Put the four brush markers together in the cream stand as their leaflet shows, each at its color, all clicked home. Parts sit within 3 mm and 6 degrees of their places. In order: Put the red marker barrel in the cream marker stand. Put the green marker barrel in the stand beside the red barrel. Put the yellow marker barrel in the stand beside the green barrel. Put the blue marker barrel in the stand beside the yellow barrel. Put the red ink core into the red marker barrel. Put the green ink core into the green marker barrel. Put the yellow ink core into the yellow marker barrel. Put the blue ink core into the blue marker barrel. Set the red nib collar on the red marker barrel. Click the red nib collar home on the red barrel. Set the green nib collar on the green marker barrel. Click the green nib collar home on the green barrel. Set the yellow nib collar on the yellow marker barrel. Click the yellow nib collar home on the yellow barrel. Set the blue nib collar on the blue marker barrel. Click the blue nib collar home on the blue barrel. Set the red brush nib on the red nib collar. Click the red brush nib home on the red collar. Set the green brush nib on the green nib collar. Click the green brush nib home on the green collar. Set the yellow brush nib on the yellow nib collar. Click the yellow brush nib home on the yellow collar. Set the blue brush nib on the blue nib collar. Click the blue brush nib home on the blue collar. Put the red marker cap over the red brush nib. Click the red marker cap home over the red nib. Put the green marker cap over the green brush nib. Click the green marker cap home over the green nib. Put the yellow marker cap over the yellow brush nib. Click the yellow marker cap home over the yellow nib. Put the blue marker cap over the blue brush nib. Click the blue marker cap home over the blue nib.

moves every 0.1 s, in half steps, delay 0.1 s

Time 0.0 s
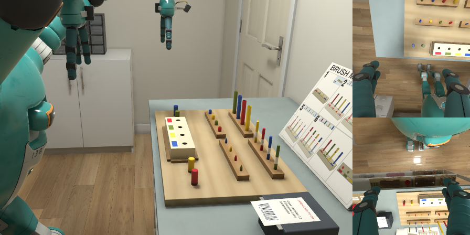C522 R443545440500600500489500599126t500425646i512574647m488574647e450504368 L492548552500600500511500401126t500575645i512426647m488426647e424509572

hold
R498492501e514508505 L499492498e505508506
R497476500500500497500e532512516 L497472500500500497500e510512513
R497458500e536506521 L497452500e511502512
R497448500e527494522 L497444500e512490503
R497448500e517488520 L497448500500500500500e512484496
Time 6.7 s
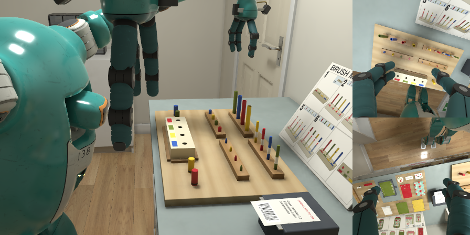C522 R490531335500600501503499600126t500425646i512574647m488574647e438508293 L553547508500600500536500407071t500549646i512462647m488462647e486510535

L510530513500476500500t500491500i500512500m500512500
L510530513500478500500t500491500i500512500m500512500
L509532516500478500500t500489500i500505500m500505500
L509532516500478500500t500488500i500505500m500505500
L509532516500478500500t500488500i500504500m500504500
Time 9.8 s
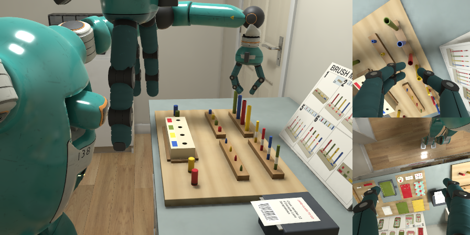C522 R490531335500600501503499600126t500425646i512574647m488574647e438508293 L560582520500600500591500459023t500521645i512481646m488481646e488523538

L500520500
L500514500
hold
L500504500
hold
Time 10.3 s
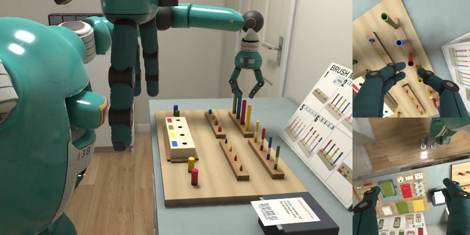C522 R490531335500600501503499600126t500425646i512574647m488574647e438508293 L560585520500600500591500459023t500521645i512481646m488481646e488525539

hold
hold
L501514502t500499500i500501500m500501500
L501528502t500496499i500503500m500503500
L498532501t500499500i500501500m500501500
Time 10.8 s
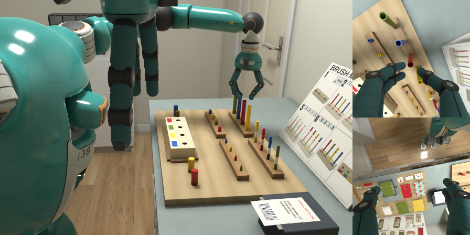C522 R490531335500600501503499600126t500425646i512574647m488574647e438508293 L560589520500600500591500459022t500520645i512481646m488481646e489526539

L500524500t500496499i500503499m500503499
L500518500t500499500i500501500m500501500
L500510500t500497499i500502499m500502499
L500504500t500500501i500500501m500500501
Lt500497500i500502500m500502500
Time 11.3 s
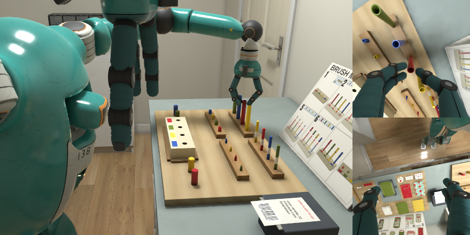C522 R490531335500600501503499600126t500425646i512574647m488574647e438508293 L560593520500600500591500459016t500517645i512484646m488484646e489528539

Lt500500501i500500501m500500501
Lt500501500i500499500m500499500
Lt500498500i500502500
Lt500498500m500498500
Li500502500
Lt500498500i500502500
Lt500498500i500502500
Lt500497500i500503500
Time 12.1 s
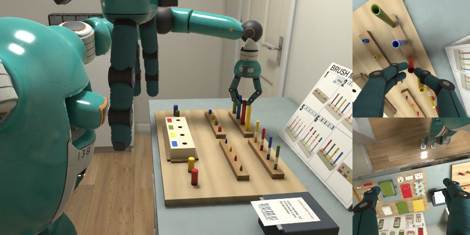C522 R490531335500600501503499600126t500425646i512574647m488574647e438508293 L560593520500600500591500459013t500514645i512486646m488482646e489528539

Lt500497500
Li500503499
Li500504499
Lt500497500
hold
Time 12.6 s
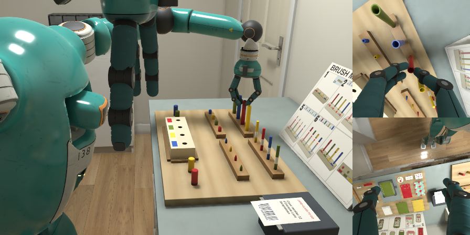C522 R490531335500600501503499600126t500425646i512574647m488574647e438508293 L560593520500600500591500459011t500512646i512487647m488482646e489528539

Li500503499
hold
L500500500
L500494500
L500484500
L500470500
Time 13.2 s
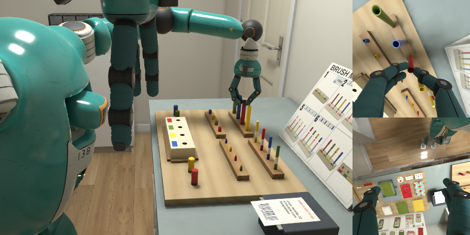C522 R490531335500600501503499600126t500425646i512574647m488574647e438508293 L560591520500600500591500459010t500512646i512487647m488482646e489527539

L494458499
L475454496
L450454493
L430460490
L420466487
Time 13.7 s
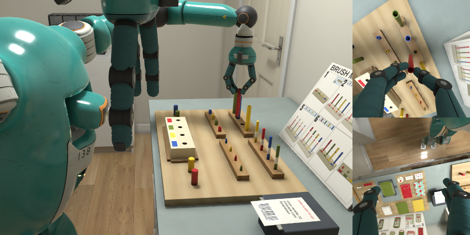C522 R490531335500600501503499600126t500425646i512574647m488574647e438508293 L551580518500600501591500459010t500512646i512487647m488482646e481521545

L416470485
L416474485498500501500
L415480486
L412482486
L412484486
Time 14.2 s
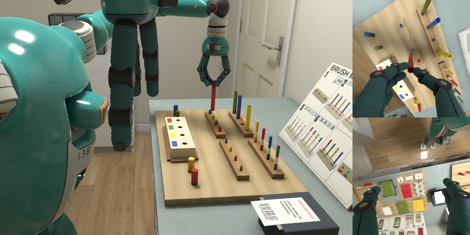C522 R490531335500600501503499600126t500425646i512574647m488574647e438508293 L528573515501600500591500459010t500512646i512487647m488482646e465517554

L412488486
L415492486
L418500487
L432510489
L451520492
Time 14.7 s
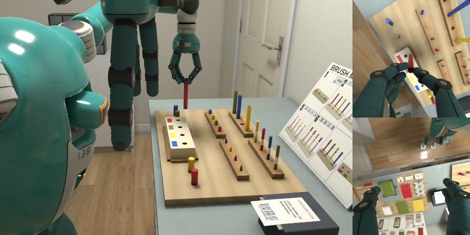C522 R489531335500600501503499600126t500425646i512574647m488574647e438508293 L506572511501600500591500459010t500512646i512487647m488482646e449515559

L476526495
L492528499
L500520500
L501512502
L502506499
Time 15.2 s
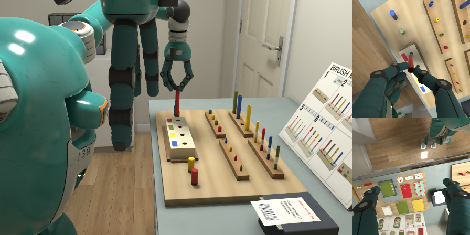C522 R490531335500600501503499600126t500425646i512574647m488574647e438508293 L502578511500600500591500459010t500512646i512487647m488482646e447516560

hold
L500502500
hold
hold
hold
L504502502
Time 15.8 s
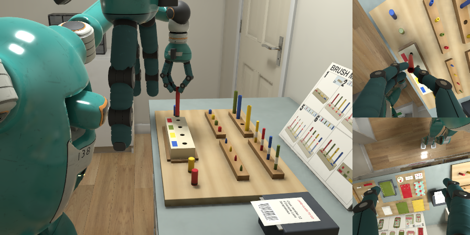C522 R490531335500600501503499600126t500425646i512574647m488574647e438508293 L502578510500600500591500459010t500512646i512487647m488482646e447516560

L505506504
L504508502
L503508500
L501510502
L500512500
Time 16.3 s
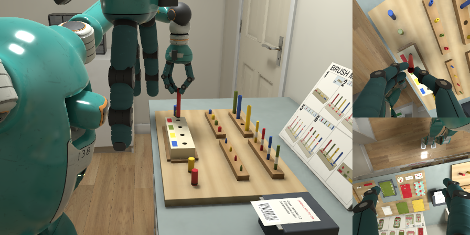C522 R490531335500600501503499600126t500425646i512574647m488574647e438508293 L503580511500600500591500459010t500512646i512487647m488482646e448516560

L500514500
L500514500
L498516501
L498518501
L498520501
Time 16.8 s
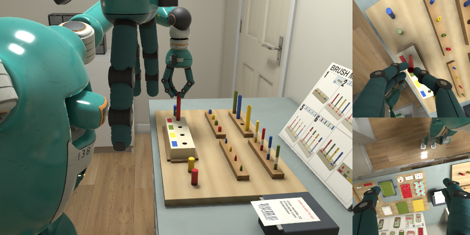C522 R490531335500600501503499600126t500425646i512574647m488574647e438508293 L503584511500600500591500459010t500512646i512487647m488482646e448517560

L500520500
L500520500
L498520501
L498514501
L501508502
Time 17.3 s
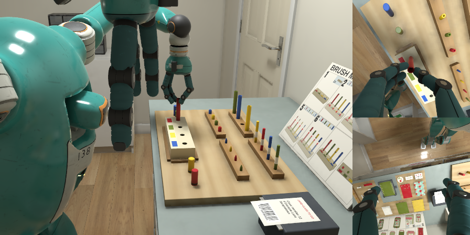C522 R490531335500600501503499600126t500425646i512574647m488574647e438508293 L503590511500600500591500459010t500512646i512487647m488482646e448518560

hold
L500502500
hold
hold
L500498500i500503499
Lt500499500i500501500
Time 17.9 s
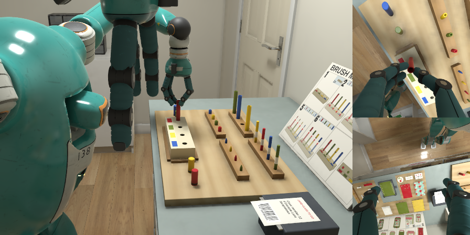C522 R490531335500600501503499600126t500425646i512574647m488574647e438508293 L503590512500600500591500459010t500512646i512487647m488482646e449518560

Lt500501500i500499500m500499500
L500498500t500502500i500498500m500497500
L500496500t500504500i500497500m500496500
L500494500t500505500i500496500m500495500
L500488500t500508499i500495499m500496500
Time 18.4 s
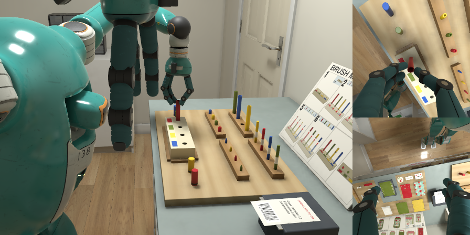C522 R490531335500600501503499600126t500425646i512574647m488574647e438508293 L503589511500600500591500459017t500515646i512484647m488479646e448518560

L501482502m500499500
L508472504m500502500
L517462510i500499500m500503500
L537464522
L556470538e520494493
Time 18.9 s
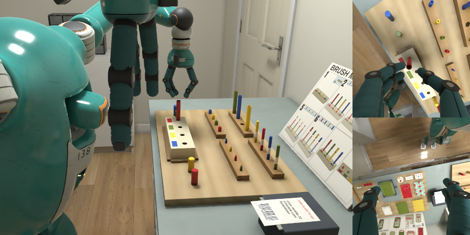C522 R489531335500600501503499600126t500425646i512574647m488574647e438508293 L507582514500600500591500459025t500522645i512480646m488479646e449517560

L570478547
L576482551
L576488551
L577490550
L578494551
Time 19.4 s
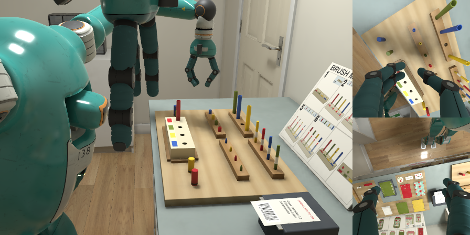C522 R490531335500600500503500600126t500425646i512574647m488574647e438508293 L527577527499600500591500459025t500522645i512480646m488480646e459517557

L578496551
L578498551
L580502553
L576506551e558510467
L570510547
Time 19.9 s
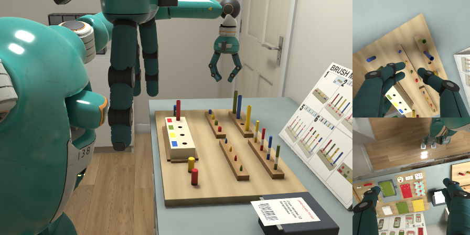C522 R490531335500600500503500600126t500425646i512574647m488574647e438508293 L548577541499600499591501459025t500522645i512480646m488480646e475521549

L558518537
L540528527
L522530516
L506526505
L500520500
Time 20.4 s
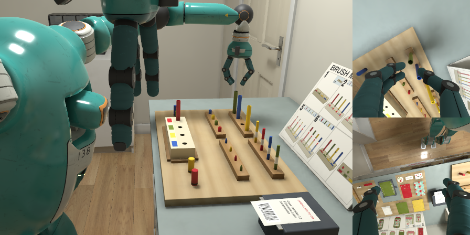C522 R490531335500600500503499600126t500425646i512574647m488574647e438508293 L557583547499600500591500459025t500522645i512480646m488480646e483525544

L500512500
L500506500
L500504500
hold
hold
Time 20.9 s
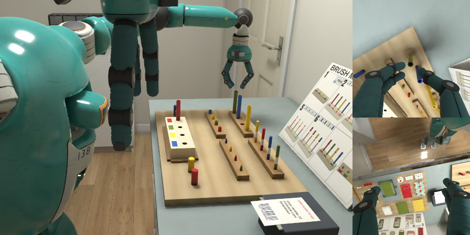C522 R490531335500600501503499600126t500425646i512574647m488574647e438508293 L557585547500600500591500459025t500522645i512480646m488480646e483526544

hold
L500514500t500499500m500501500
L499528498t500496498i500503499m500503499
L499532498t500499500i500501500m500501500
L500526500t500496499i500503499m500503499
L500518500
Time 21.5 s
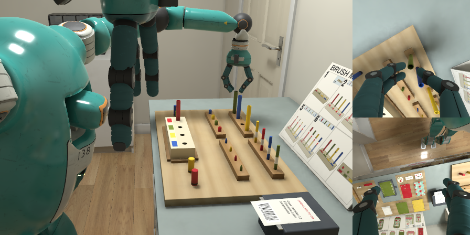C522 R490531335500600501503499600126t500425646i512574647m488574647e438508293 L557591547500600500591500459021t500520645i512481646m488481646e483528544

L500510500t500499501i500501501m500502501
L500504500t500499500i500500501m500501500
Lt500501501i500500501m500500501
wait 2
Lt500498500i500502500m500499500
hold
Li500502500
Lt500498500i500503500
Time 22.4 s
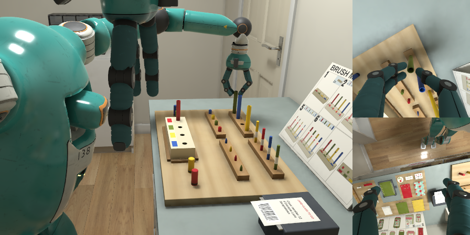C522 R490531335500600501503499600126t500425646i512574647m488574647e438508293 L557593547500600500591500459016t500517645i512484647m488482647e483529545

Lt500498500
Lt500498500i500503499
Lt500497500i500503499
Li500503499
Lt500497500
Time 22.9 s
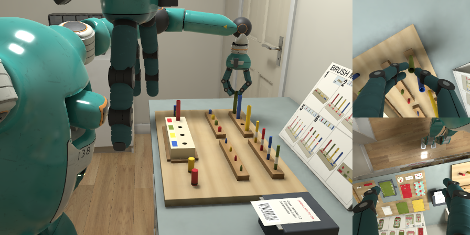C522 R490531335500600501503499600126t500425646i512574647m488574647e438508293 L557593547500600500591500459012t500514645i512487646m488482647e483529545

hold
Li500502500
Lt500497500
L500498500
L500492500
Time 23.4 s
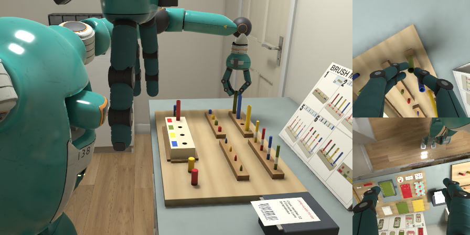C522 R490531335500600501503499600126t500425646i512574647m488574647e438508293 L557592547500600500591500459011t500512646i512487647m488482647e483529545

L500484500i500503499
L499470498
L495460496
L478456481
L462458463
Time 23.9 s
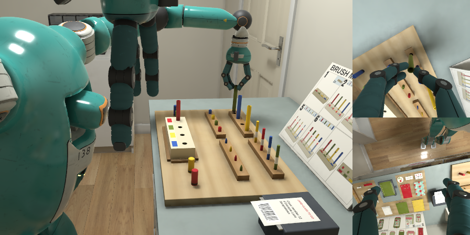C522 R490531335500600501503499600126t500425646i512574647m488574647e438508293 L555584545500600500591500459011t500512646i512487647m488482647e481525546

L446462448
L436466438
L432472433
L431478432
L431480432
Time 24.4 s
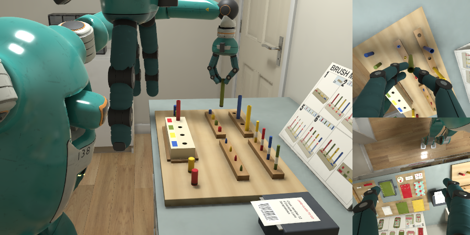C522 R490531335500600501503499600126t500425646i512574647m488574647e438508293 L539576529500600501591500459011t500512646i512487647m488482647e468519553

L430482433
L431484432e470480507
L431486432
L430488430
L430492433
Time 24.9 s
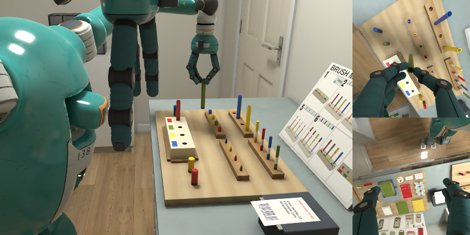C522 R490531335500600501503499600126t500425646i512574647m488574647e438508293 L520572510501600501591500459011t500512646i512487647m488482647e460515555

L434496435
L438502441
L451512452
L464520465
L481526482
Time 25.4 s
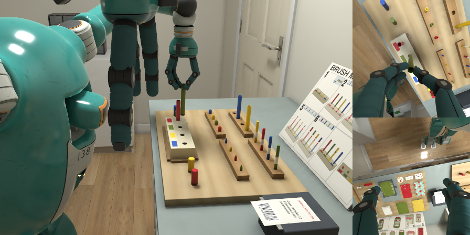C522 R490531335500600501503499600126t500425646i512574647m488574647e438508293 L505573496501600501591500459011t500512646i512487647m488482647e460514555

L495526494
L500520500
L500512500
L500506500
hold
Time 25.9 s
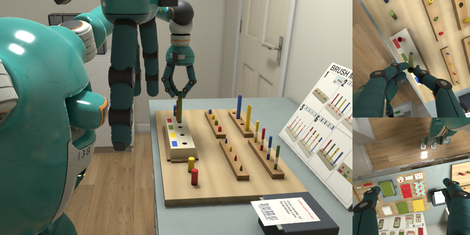C522 R490531335500600501503499600126t500425646i512574647m488574647e438508293 L504578495500600500591500459011t500512646i512487647m488482647e460515555

hold
L504506502
L505510504
L505510504
L504508502
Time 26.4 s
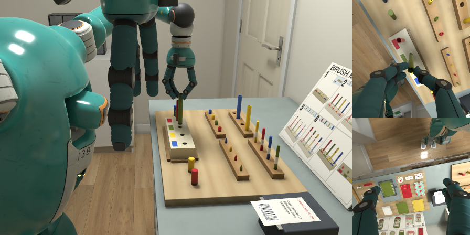C522 R490531335500600501503499600126t500425646i512574647m488574647e438508293 L505580496500600500591500459011t500512646i512487647m488482647e461516556

L501510502
L500512500
L500514500
L500514500
L498516501
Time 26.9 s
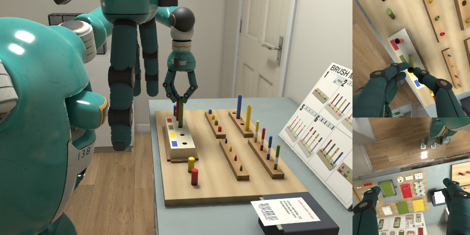C522 R490531335500600501503499600126t500425646i512574647m488574647e438508293 L505583496500600500591500459011t500512646i512487647m488482647e461517556

L498518501
L497520500
L497520500
L500520500
L500518500
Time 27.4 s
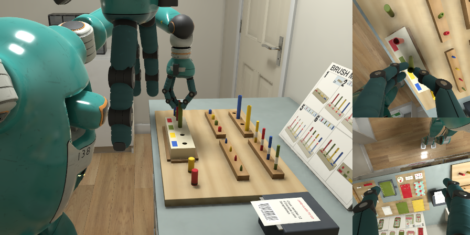C522 R490531335500600501503499600126t500425646i512574647m488574647e438508293 L505588496500600500591500459011t500512646i512487647m488482647e462518556

L500514500
L500510500
hold
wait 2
Lt500499500i500502500
L500498500t500499500i500501500
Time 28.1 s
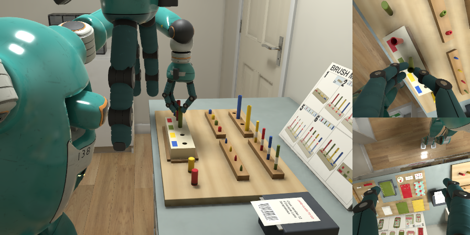C522 R490531335500600501503499600126t500425646i512574647m488574647e438508293 L505591496500600500591500459011t500512646i512487647m488482647e462519556

Lt500502500i500498500m500498500
L500498500t500503500i500497500m500497500
L500496500t500505500i500496500m500495500
L500494500t500509500i500494500m500494500
L500490500t500507499i500496499m500497500
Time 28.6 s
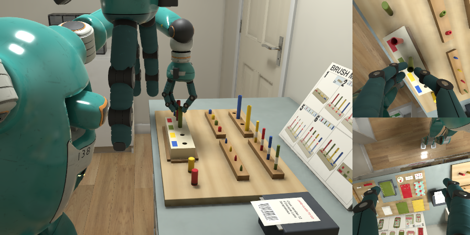C522 R490531335500600501503499600126t500425646i512574647m488574647e438508293 L505590496500600500591500459018t500516647i512483647m488479647e462519556

L500482500m500501500
L507470502t500501499m500504500
L518462504
L542462506e516486488
L567468510
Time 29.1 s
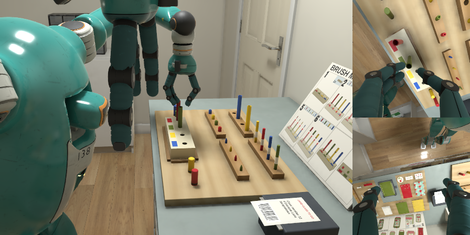C522 R489531335500600501503499600126t500425646i512574647m488574647e438508293 L508583497500600500591500459024t500521645i512480646m488480647e463516555

L586476515
L596482518
L602486519
L603490518
L603494518
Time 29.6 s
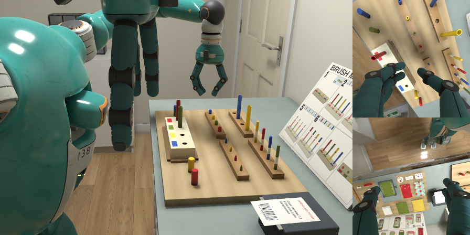C522 R490531335500600500503500600126t500425646i512574647m488574647e438508293 L532577501499600500591501459024t500521645i512480646m488480647e476518547

L602500519
L596506518e555510454
L585512516e548508454
L567518512
L546526508
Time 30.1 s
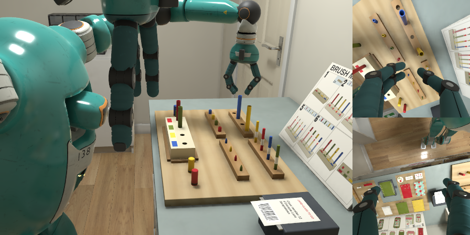C522 R490531335500600500503500600126t500425646i512574647m488574647e438508293 L557578505499600500591501459024t500521645i512480646m488480647e490521535

L524532505
L508528501
L500518500
L500512500
L500506500
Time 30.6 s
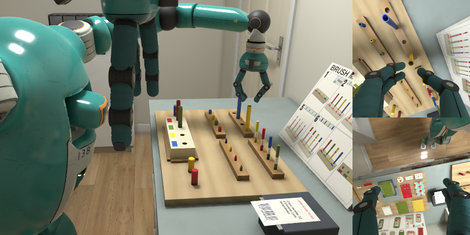C522 R490531335500600500503499600126t500425646i512574647m488574647e438508293 L561585506500600500591500459024t500521645i512480646m488480647e493524533

L500504500
L500502500
hold
hold
L500514500t500497500i500503500m500503500
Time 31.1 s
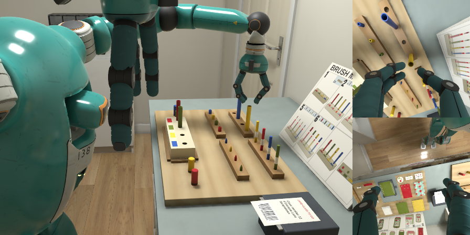C522 R490531335500600501503499600126t500425646i512574647m488574647e438508293 L562585506500600500591500459024t500521645i512480646m488480647e493525533

L500528500t500497499i500501499m500502499
L500532500t500497500i500502500m500503500
L500526500
L500518500t500497499i500502500m500503499
L500510500t500499500i500499500m500501500
